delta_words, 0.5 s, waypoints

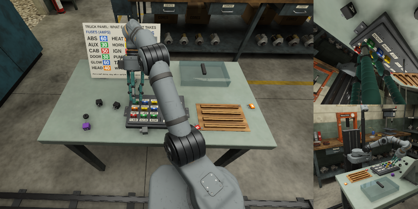R -105 563 449, -2 82 -58, 8 58 81, 39. Base. Head 2 54. Camera 646, 0 81 59, 100 0 0

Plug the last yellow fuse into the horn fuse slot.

R right 61 up 27 near 49 tipaway 10 cw 33 tipright 19 open 7 B500500500 E499500
